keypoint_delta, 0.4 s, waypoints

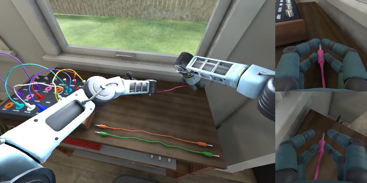R 325 450 452, 59 79 19, 31 0 -95, 23, tips 19 -19 131, 19 20 131, -19 13 134, -19 -12 134. L -117 498 510, -82 34 45, 48 0 88, 1, tips 18 8 128, 19 -9 129, -19 -13 132, -19 13 132. Base. Camera 538, 0 75 67, 100 0 0

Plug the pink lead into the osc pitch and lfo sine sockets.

R500500500498500504501500496t500500500i500501500m500482493r500518492 L500500500512500522488500477t500514503i500488502m500517495r500485496 B500500500
